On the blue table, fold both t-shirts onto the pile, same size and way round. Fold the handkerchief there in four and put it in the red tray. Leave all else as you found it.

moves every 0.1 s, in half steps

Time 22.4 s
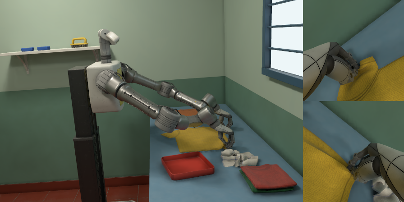C513 R597668657500600500600500500000t521561626i530559634m506552630r489559631e511603592 L616668732501600500400501499000t519449629i526439635m506441633r489442632e519603785

Rt501520487r500498500 L494508502t503472483i495526488m500509496r500502500
Rt502521487i492477490m500497499r500498500 Lt503472483m500509496
Rt497485507i499498500m501507505r500497500 Lt503472483i495527487m500510496r500502500
Rt497488507i499495500m501504505r500495500 Lt503471483i495528487
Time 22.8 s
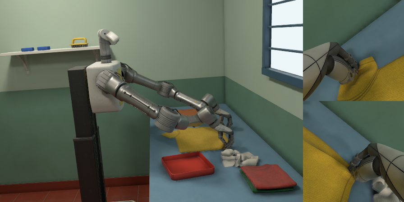C513 R597668657500600500600500500000t521559628i527562635m506551631r489556632e511603592 L615668732501600500400501499000t519448630i525438636m506442633r489444632e519603785

Ri498494500r500495500 Lt503471483
Rt498491505i498493500m500499502 Lt503471482m499510495r500501500
Rt499493504i498492499m500498501 Lt504470482i494528487m499511495r500502500
Rt499495503i498490498 Lt504470482
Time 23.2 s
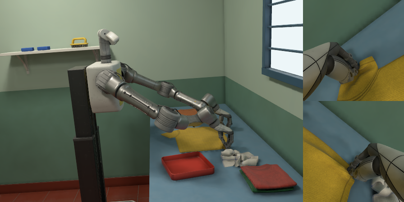C513 R597668657501600500600499500000t519554632i527560637m506551635r489551632e511603592 L615668733501600500400501499000t519448630i526439636m506442634r489445632e519603786

Rt499501499i497489496m500499499 Lt504469481i494528486
Rt502519491i494479492m499494497 Lt504468481i494529486m500511495r500501500
Rt504534479i492471486m499490494 Lt504468480
Rt505538476i493468484m499489494 Lt504468480m500511494
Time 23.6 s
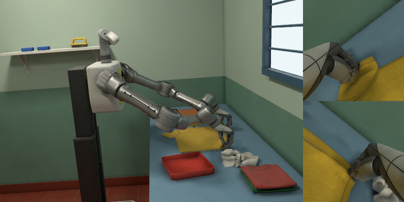C513 R597668657501600500600499500000t519552633i521560637m506547633r489551632e511603592 L615668732501600500400501499000t519449631i526439637m506443634r489447632e519603786

Rt505539476 Lt504467480r500501500
Rt505536477m500495497 Lt504467480m500511494
Rt504534477i491468484m500498498 Lt504467480
Rt504534477 Lt504467480i493530485
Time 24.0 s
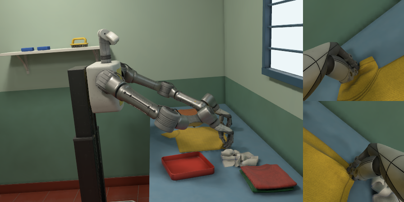C513 R597668657501600500600499500000t520556632i527559637m505540629r489551632e511603592 L615668732501600500400501499000t519449631i526439637m507443635r489447632e519603786

Rt504534477 Lt504467480m499512494
Rt504534477 Lt504467480
Rt504534477 Lt504467479r500501500
Rt504534477 Lt504467479
Rt504534477 Lt504467479
Rt504534477 Lt504467479
Rt504534477 Lt504467479
Rt504534477 Lt504467479
Rt504534477 Lt504467479
Rt504534477 Lt504467479
Rt504534477 Lt504467479
Rt504534477 Lt504467479
Rt504534477 L496508500t504467479
R498506502t504534477 L496506500t504467479
Rt504534477 L496504500t504467479
Rt504534477 Lt504467479
Rt504534477 Lt504467479
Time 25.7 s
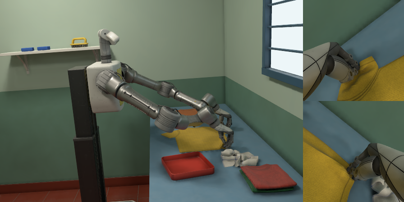C513 R597668657500600500600500500000t520556631i527559637m505540629r489551632e511603592 L615668733500600500400500499000t519448631i527440637m507443635r489448632e519603786

R498498500500500500500t504534477 L498498500500500500500t504467479
Rt504534477 Lt504467479
Rt504533477 Lt504467479
Rt504533477 Lt504467479
Rt504533478 Lt504467479
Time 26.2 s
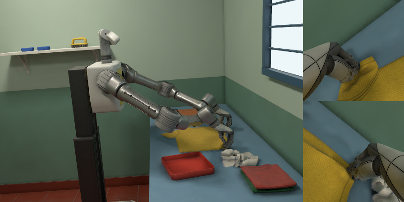C513 R597668657500600500600500500000t520557631i528560637m505540628r489551632e511602591 L615668733500600500400500499000t519448631i527440636m507443635r489448632e519603786

Rt504533478 Lt504467479
Rt504533478 Lt504467479
Rt504533478 Lt504467479
Rt504533478 Lt504467479
Rt504533478 Lt504467479
R498496502t504533478 Lt504467479
R498492502t504533478 L498498502t504467479
R500488500t504533478 L498496502t504467479
R500486500t504533478 L498494500t504467479
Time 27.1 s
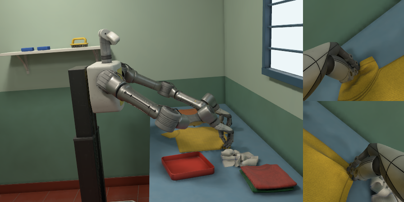C513 R597666657500600500600500500000t520557631i528560637m505540628r489551632e511602591 L615667733500600500400500499000t519448631i527440636m507443635r489448632e519603786

R498484502t504533478 L496492500t504467479
R498484502t504533478 L496492500t504467479
R498486500t504533478 L496492502t504467479
R498486500t504533478 L496490500t504467479
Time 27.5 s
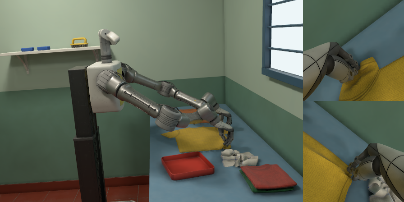C513 R597664657500600500600500500000t520557631i528560637m505540628r489551632e512601591 L615666733500600500400500499000t519448631i527440637m507443635r489448632e519602787

R498486500t504533478i491471487m500499500 L496490500500502500500t504467479
R496488500t502525484i492475489m500504502r500505501 L496490500t504467479
R496488502t497497498i497496497m500524507r499520502 L494488502t504467479
R494488504t494463503i499522500m501539507r500533502 L494488502t504467479
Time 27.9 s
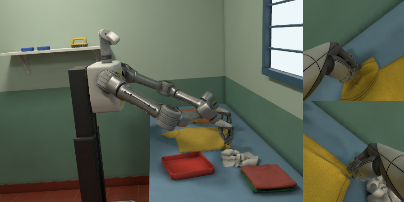C513 R597661657501600500600499500000t519554631i527560637m505552633r489562633e512600590 L615664733500600500400500500000t519448631i527440637m507443635r489448632e519602788

R492490504t493458503i500527500m501540505r500531499 L492488502t504467479
R492492504t493459502i500528500m501525501r500519498 L492488500t504467479
R492492504t497479499i498516498m500516499r500511498 L492488500t504467479
R492492504t499492499 L494488500t504467479m498513492
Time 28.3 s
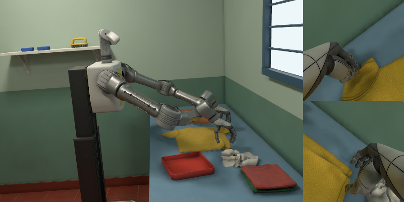C513 R596660658500600500600500500061t512511633i526590636m506588635r489589632e512599590 L613662733500600500400500500000t519448631i527440637m507442636r489448632e518601789

R494494504m500505500 L494490502t504467479
Rt500500501i499500500 Lt504467479
Lt504469480i491530485m501504498
L498498500t504469480m501501500
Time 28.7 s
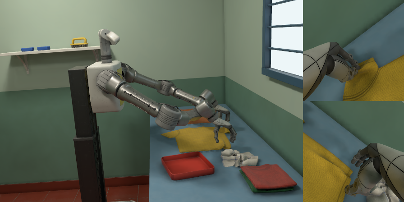C513 R595659658500600500600500500064t512511634i525591636m506591635r489591631e512599589 L613661733500600500400500500000t519446630i528439637m506454629r489448632e518601790

Lt504469480
Ri500501500 Lt504469480i491531485
R498498500500502502500t501504500i500497500m500496500r500496500 Lt504468480
R498498502500506502500t501507500i500494500m500492500r500493500 Lt504469480m499502500
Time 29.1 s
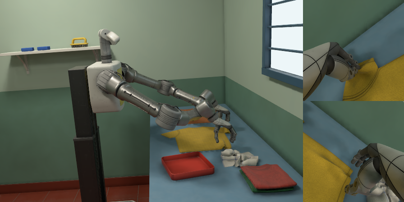C513 R595659658500600500600500499061t512512634i525590636m506589636r489589632e512599590 L613661733500600500400500500000t520445630i528438637m506453630r489448632e518601790

R498498504500512504500t502510500i500490500m500490500r500490500 Lt504470480
R500498504502518504500t501509500i500494500m500495500r500495500 Lt504470480i490533484
R500498504502522504500t501503500i500495500m500495500r500495500 Lt504470480m500502499
R500500504502524506500t500503500i500496500r500497500e516502527 Lt504470480
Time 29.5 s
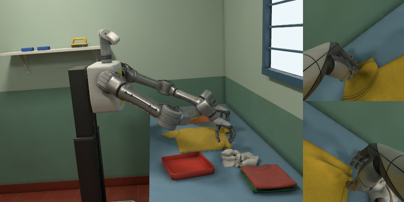C513 R595660659496600502599504485044t514521634i525581636m506581636r489581632e513600593 L613661733500600500400500500000t520444630i529438638m505455629r489448632e518601790

R500500506502526508500t500503499i500496499 Lt504470480
R502498504502528506500t501512498i500491498m500496499 Lt503470480
R500500506504528506500t500501500i500499500m500499500 Lt503470480
R500500504504528506500i500502501 Lt503470480
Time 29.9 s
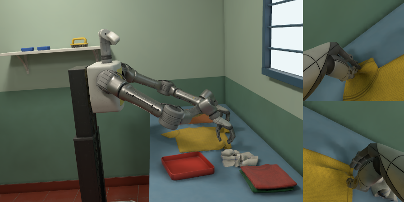C513 R596660660492600506593510465033t515527633i525575635m506577635r489580632e516601598 L613661733500600500400500500000t520443630i529439637m505455629r489448632e518601790

R498500502502528508500i500504501m500502500 Lt503471480
R498502504502528508500 Lt503471480
R500502504502528506500 Lt503471480
R500502502502526506500 Lt503471480
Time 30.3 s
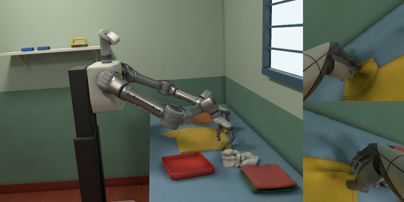C513 R596661661488599509584515447039t514523634i525578636m506579635r489580632e517603604 L613661733500600500400500500000t520443630i529439637m505455629r489448632e518601790

R498502500502526506500 Lt503471480
R498502500502528506500e512500529 Lt503471480
R498504500502524506500 Lt503471480
R500504500502518504500 Lt503471480
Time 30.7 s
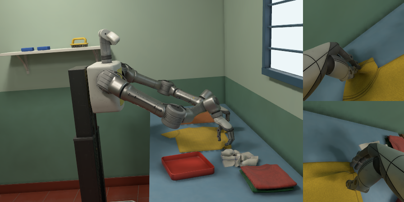C513 R596662661485598513572520433039t514523634i525578636m506579635r489580632e519604608 L613661733500600500400500500000t520443630i529439637m505455629r489448632e518601790

R498508500502512502500 Lt503471480
R496512500 Lt503471480
R496514500 Lt503471480
R498514500 Lt503471480
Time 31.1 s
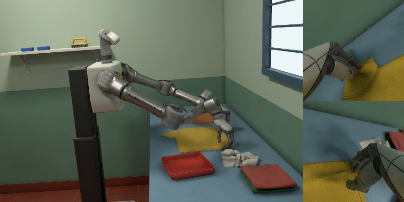C513 R596665661485598515569521431039t514523634i525578636m506579635r489580632e519605610 L613661733500600500400500500000t520443630i529439637m505455629r489448632e518601790

R498512500 Lt503471480
R496508500 Lt503471480
R496504500 Lt503471480
Lt503471480
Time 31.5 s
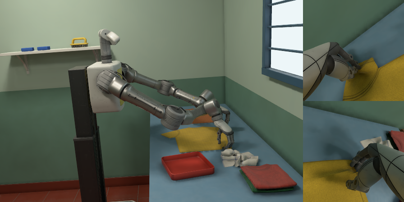C513 R596666661485598514569521431039t514523634i525578636m506579635r489580632e518606611 L613661733500600500400500500000t520443630i529439637m505455629r489448632e518601790

Lt503471480
Lt503471480
Lt503471480
R500500498 Lt503471480
R502500498 Lt503471480
R506498500i500501500 Lt503471480
R508498500 Lt503471480
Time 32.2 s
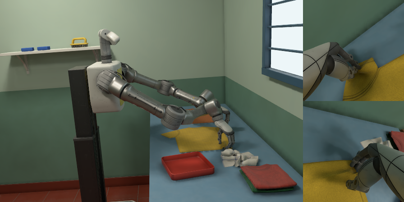C513 R597667661485598514569521431039t514523634i525578635m506579635r489580632e519606611 L613661733500600500400500500000t520443630i529439637m505455629r489448632e518601790

R512498499 Lt503471480
R514498499 Lt503471480
R516500499 Lt503471480
R516500499i501502500 Lt503471480
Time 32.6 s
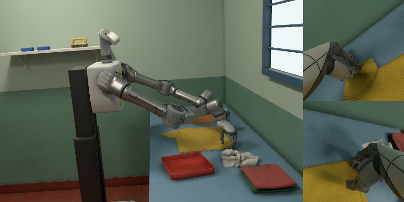C513 R600667661485598514569521431039t514523634i525578635m506579635r489580632e520605613 L613661733500600500400500500000t520443630i529439637m505455629r489448632e518601790

R514500499 Lt503471480
R512500499 Lt503471480
R508500498m500500501 Lt503471480
R506500500 Lt503471480
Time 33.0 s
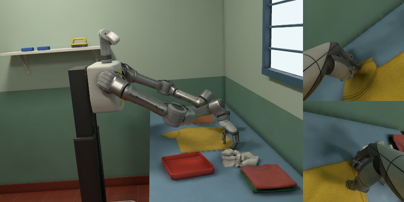C513 R603667661485598514569521431039t514523634i525578635m506578635r489580632e521604616 L613661733500600500400500500000t520443630i529439637m505455629r489448632e518601790

Lt503471480
R500500500 Lt503471480
Lt503471480
Ri500503501m501502501 Lt503471480
Lt503471480
Lt503471480
R496500500498500498500m500502500 Lt503471480
